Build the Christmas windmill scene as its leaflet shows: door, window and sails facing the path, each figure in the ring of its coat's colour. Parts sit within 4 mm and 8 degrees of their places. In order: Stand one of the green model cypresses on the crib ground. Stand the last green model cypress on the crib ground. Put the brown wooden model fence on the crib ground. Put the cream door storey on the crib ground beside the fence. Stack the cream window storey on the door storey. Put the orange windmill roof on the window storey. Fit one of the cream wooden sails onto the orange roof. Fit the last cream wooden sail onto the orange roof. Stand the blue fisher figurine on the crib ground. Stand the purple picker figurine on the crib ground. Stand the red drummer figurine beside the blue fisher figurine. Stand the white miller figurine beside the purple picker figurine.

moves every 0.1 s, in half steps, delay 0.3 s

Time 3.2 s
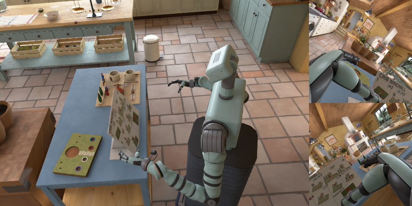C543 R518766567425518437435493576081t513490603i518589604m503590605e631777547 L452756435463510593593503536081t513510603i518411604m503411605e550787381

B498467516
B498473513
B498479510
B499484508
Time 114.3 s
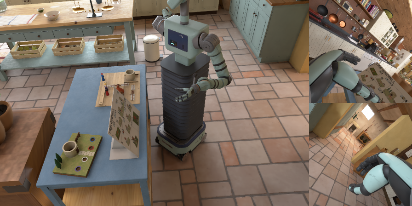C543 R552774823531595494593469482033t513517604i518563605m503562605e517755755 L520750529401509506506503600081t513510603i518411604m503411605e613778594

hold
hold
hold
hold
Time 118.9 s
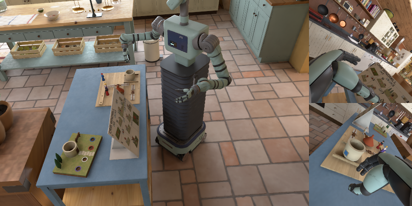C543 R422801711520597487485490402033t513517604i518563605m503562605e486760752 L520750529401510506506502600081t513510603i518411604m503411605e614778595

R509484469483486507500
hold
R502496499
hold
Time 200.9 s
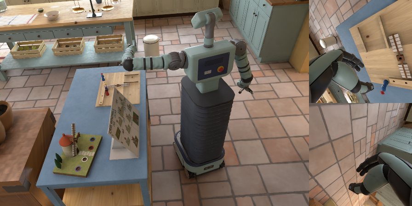C543 R711888680574561471507537593030t513518605i517561605m504560606e666797624 L415779664420560494461441429041t512488605i518434606m503434605e445723582

hold
L495504502502496496500
R500498500 L483512508502490492500
L473520512503482484500
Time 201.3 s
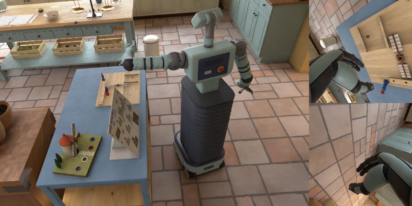C543 R711887680574561471507536593030t513518605i517561605m504560606e665797623 L415779664420560494461441429041t512488605i518434606m503434605e445722582

L465528513506474477500
L463532509509470471500
L465534504510466469500
L470534497514464469500
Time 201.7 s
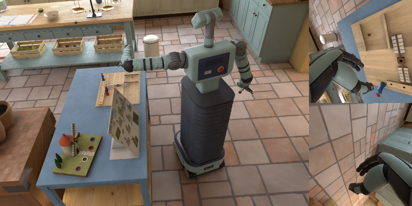C543 R711887680574561471507536593030t513518605i517561605m504560606e665797623 L410784666430570485464448423041t512488605i518434606m503434605e444729586

L473532492518466471500
L475532486521468470500
L480534482522468471500t500499500
L486538474522470471500
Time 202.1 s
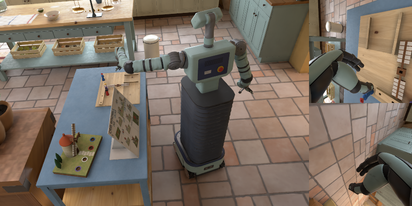C543 R711887680574561471507537593030t513518605i517561605m504560606e665797624 L404792667452585478474462411041t512488605i518434606m503434605e444735590

L489540466527472471500
L494542460529476471500
L500542456530478474500
L504538458524480480500
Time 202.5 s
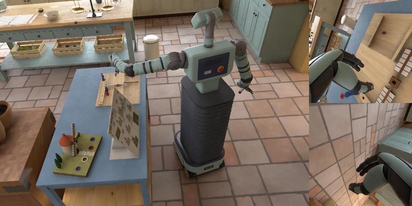C543 R711887680574561471507536593030t513518605i517561605m504560606e665797624 L400802661482598487492485401041t513487605i518434606m503434605e446742587

L505528465517486488500
L507518479510492493500
hold
hold
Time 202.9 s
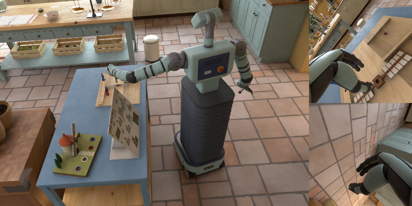C543 R711887680574561471507536593030t513518605i517561605m504560606e665797623 L400810654497600502504502400040t513487605i518434606m503434605e448747579

hold
hold
hold
hold
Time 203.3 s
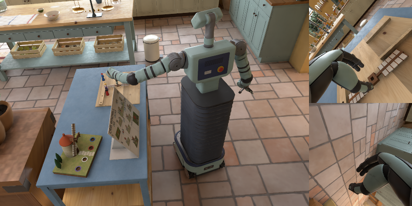C543 R711887680574561471507536593030t513518605i517561605m504560606e665797624 L401812652499600505507505400040t513487605i518434606m503434605e449749576

L502498501
L504498502
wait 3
L502506501
L504520502
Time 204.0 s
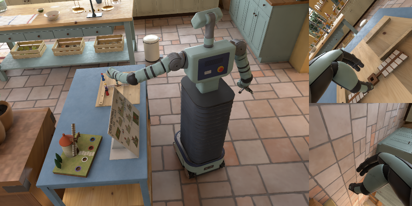C543 R711887680574561471507536593030t513518605i517561605m504560606e665797624 L401812653499600505507505400040t513487605i518434606m503434605e449750577

L502528501
L502530501
L502526501
L502518501
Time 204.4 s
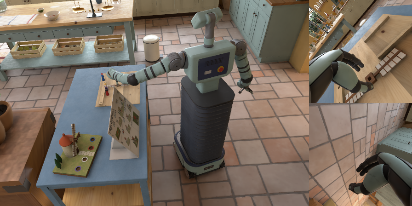C543 R711887680574561471507536593030t513518605i517561605m504560606e665797624 L402816653499600505507505400040t513487605i518434606m503434605e449751577

L501508498
hold
hold
Lt500497500i500503500m500503500
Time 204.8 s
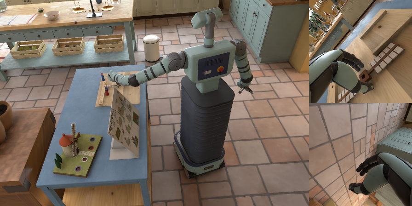C543 R711887680574561471507536593030t513518605i517561605m504560606e665797624 L402821653499600505507505400041t513487605i518434606m503434605e450756580

Lt500495500i500505500m500505500
Li500505500m500505500
Lt500495500i500506500m500505500
Lt500494500i500506500m500505500
Li500506500m500505500
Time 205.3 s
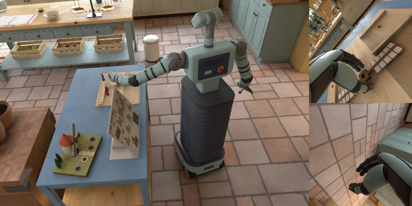C543 R711887680574561471507536593030t513518605i517561605m504560606e665797624 L402821653499600505507505400036t513486605i518437606m503437605e450756580

Lt500494500i500506500m500505500
Lt500493500i500506500m500506500
Lt500492500i500506500m500506500
Lt500492500i500506500m500506500
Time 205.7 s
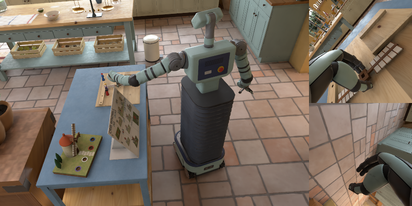C543 R711887680574561471507536593030t513518605i517561605m504560606e665797624 L402821653499600505507505400029t512484605i518443606m503442605e450756580

Lt500494498i500502499m500501499
Lt501490497i500504498m500501498
Lt501485496i500506497m501502498
Lt501484497i500507498m501503499
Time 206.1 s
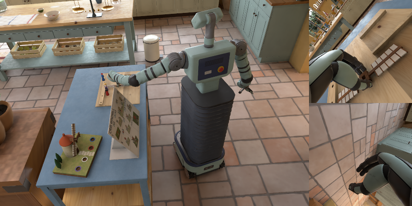C543 R711887680574561471507536593030t513518605i517561605m504560606e665797624 L402821653499600505507505400021t512482606i518449606m503448606e450756580

Lm500504499
Lt501486497
Li499508497
hold
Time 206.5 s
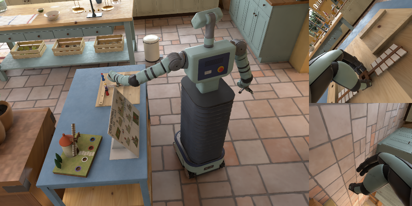C543 R711887680574561471507536593030t513518605i517561605m504560606e665797624 L402821653499600505507505400020t513481605i518449605m504447605e450756580

hold
L502484501
L502462501
L503432499500502500500
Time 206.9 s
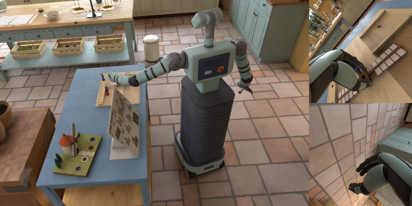C543 R711887680574561471507536593030t513518605i517561605m504560606e665797624 L402821653499600505507505400020t512480605i518449605m503447605e450756580

L505410498500506500500
L510398498501512498500
L512392499501516498500e492434483
L513390501505518504500e492432483
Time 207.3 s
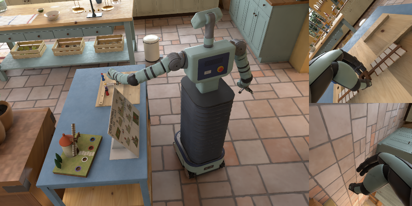C543 R711887680574561471507536593030t513518605i517561605m504560606e665797624 L402813653499600505506505400020t512480605i518449605m503447605e449750577

L513392501511520509500
L515394500516522512500
L516396503522520515500
L515404505525518518500
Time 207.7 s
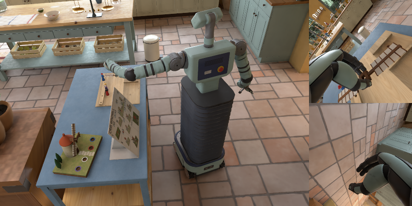C543 R711887680574561471507536593030t513518605i517561605m504560606e665797624 L403791653498600507496507400020t512480605i518449605m503447605e447736573

L515410507527514519500
L514422509527508517500
L513434510528506515500
L509452509521504512500
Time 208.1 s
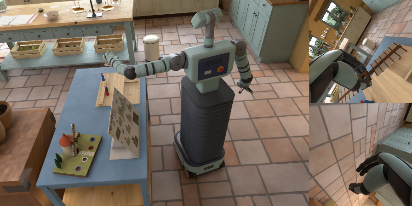C543 R711887680574561471507536593030t513518605i517561605m504560606e665797623 L406769655488597523479520404020t512480605i518449605m503447605e448729566

L506470507514500509500
L505484504509500504500
hold
hold
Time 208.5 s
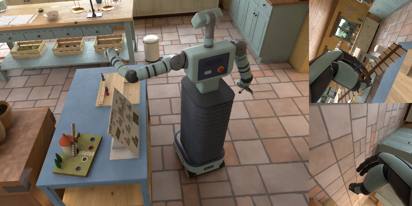C543 R711887680574561471507536593030t513518605i517561605m504560606e665797623 L408754657479589541471535411020t512480605i518449605m503447605e450733561

hold
B499501501
B495506505
B489513511
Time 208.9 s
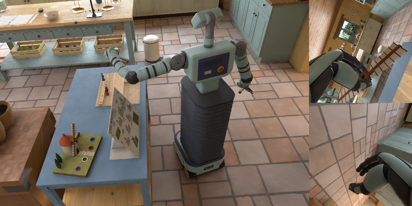C543 R711887680574561471507536593030t513518605i517561605m504560606e665797623 L409753658477587545471538412020t512480605i518449605m503447605e451734560

B483520517
B477526522
B472532527
B468537531
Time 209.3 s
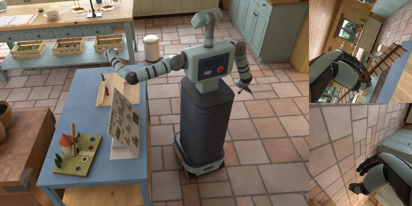C543 R708888680574561472505537593030t513518605i517561605m504560606e663797622 L407752653476587544472537411020t512480605i518449605m503447605e449734555

B464541535
B460544538
B458547540
B456549542
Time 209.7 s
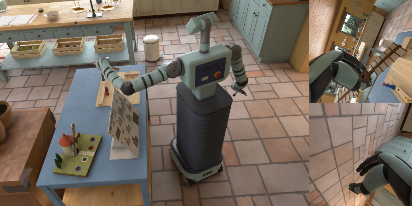C543 R692887673576561478498536593030t513518605i517561605m504560606e652797612 L393753622473587542480538410020t512480605i518449605m503447605e444735528

B455550543
B455550544
B455550543
B457548541
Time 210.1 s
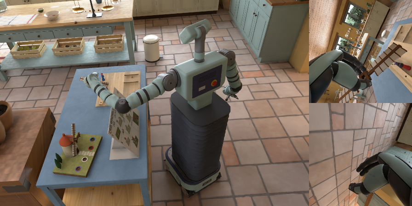C543 R668887662579561488486537592030t513518605i517561605m504560606e636797597 L378753574468587538491538408020t512480605i518449605m503447605e441734488

B459545539
B462542536
B466538533
B471533529
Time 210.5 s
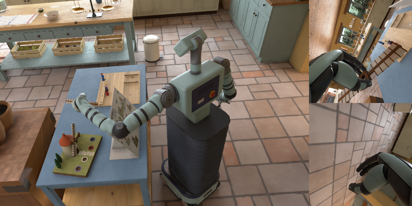C543 R642887645580561500473536589030t513518605i517561605m504560606e619797574 L368753514463587533505538408020t512480605i518449605m503447605e444734434

B476528524
B481522518
B487515513
B493509508
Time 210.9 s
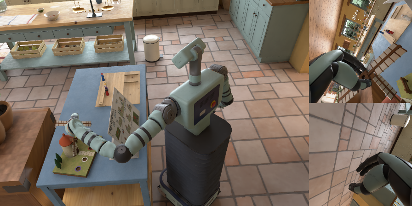C543 R628887633579561507465536586030t513518605i517561605m504560606e612797563 L367753478460586530513538408020t512480605i518449605m503447605e448734411

hold
hold
hold
hold
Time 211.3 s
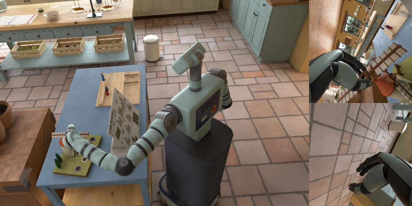C543 R622887627579561510461536585030t513518605i517561605m504560606e609797556 L368753461458586528517538409020t512480605i518449605m503447605e452734397

hold
hold
hold
hold
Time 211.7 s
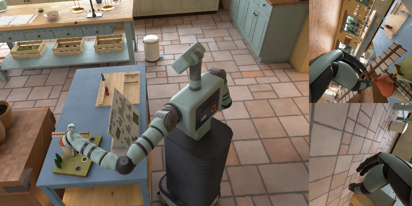C543 R621887628579561510461537584030t513518605i517561605m504560606e609797556 L368753462459587528517537409020t512480605i518449605m503447605e452734397

hold
L510492510502498503500
L517488517503496508500
L524496522507494512500
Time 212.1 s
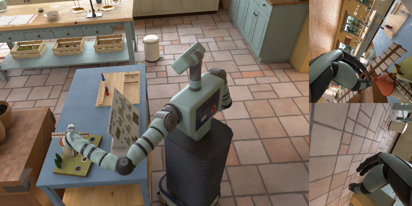C543 R621887627579561510461536585030t513518605i517561605m504560606e609797556 L368753462459587528517538409020t512480605i518449605m503447605e452734397

L526506525510492520500
L524518522513490528500
L521530519514488529500
L517536517514488529500
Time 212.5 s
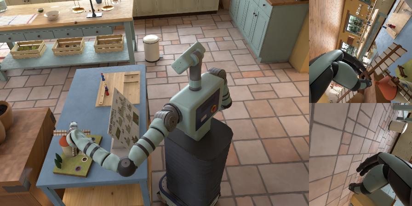C543 R621887628579561510461536585030t513518605i517561605m504560606e609797556 L370752465453583529518541411020t512480605i518449605m503447605e454736395

L513540515512488531500e534558500
L511540512512488531500
L510540510511488532500
L507542512511486532500e530570520
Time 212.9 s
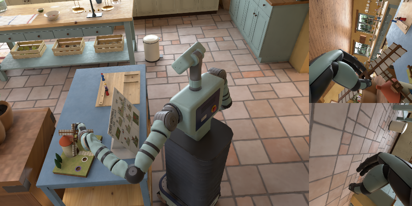C543 R621887628579561510461536585030t513518605i517561605m504560606e609797556 L374758469434568532515554417020t512480605i518449605m503447605e462748392

L504546512510486530500e518542514
L501548512508488531500e504522512
L496552508506486532500e496522518
L490552510507488530500
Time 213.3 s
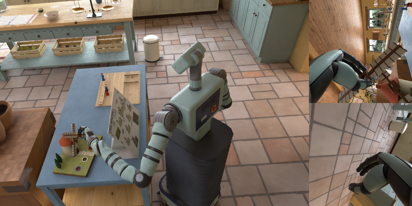C543 R621887628579561510461536585030t513518605i517561605m504560606e609797556 L375767472416547529509564424020t512480605i518449605m503447605e470763395

L480548510505490524500
L474530509501494514500
L476512508m501505498
L487504502500500500500
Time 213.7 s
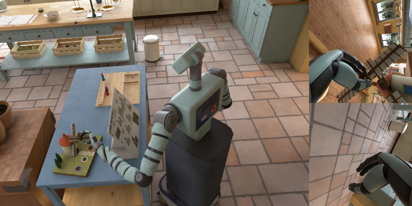C543 R621887628579561510461536585030t513518605i517561605m504560606e609797556 L373780474405521522499570429020t512480605i518449605m503447605e468772402

hold
hold
hold
L500496500
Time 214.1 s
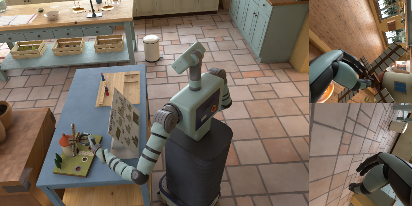C543 R621887628579561510461536585030t513518605i517561605m504560606e609797556 L369783475404517520497570429020t512480605i518449605m504448605e465772404

hold
L499496498
L499496498
hold
hold
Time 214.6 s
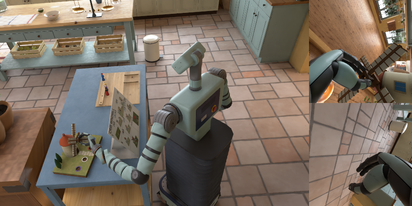C543 R621887628579561510461536585030t513518605i517561605m504560606e609797556 L369783475404517520498570429020t512480605i518449605m504448605e465772404

L500496503503498500500
L499496506507494500500
L499496506507494500500
L499496506504494499500
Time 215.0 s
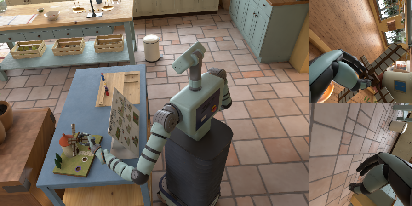C543 R621887628579561510461536585030t513518605i517561605m504560606e609797556 L369783475404517520498570429020t512480605i518449605m504448605e465772404

L496498505
L490498503
L487498502
L487500502
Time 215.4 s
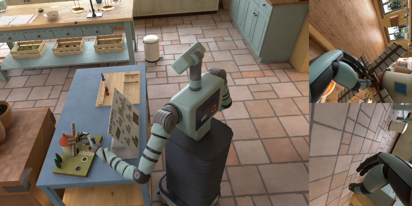C543 R621887628579561510461536585030t513518605i517561605m504560606e609797556 L368783476403517516501573432020t512480605i518449605m504448605e467776407

hold
hold
hold
Lt502486497
